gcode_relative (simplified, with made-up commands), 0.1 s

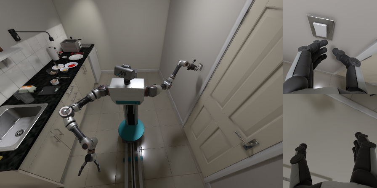R 710 -282 805, 77 -2 -64, -30 87 -39, 126, tips 0 -76 145, 23 74 146, 0 74 146, -23 74 147. L -348 877 1193, -25 86 -44, 96 28 1, 14, tips 0 16 145, 23 -15 147, 0 -15 147, -23 -15 147. Base. Camera 932 124 1910, -73 2 -68, 0 100 3

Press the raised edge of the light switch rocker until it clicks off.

T2 G91 G1 X-8.4 Y2.2 Z0.7 A0.0 B0.0 C0.0 S14.0
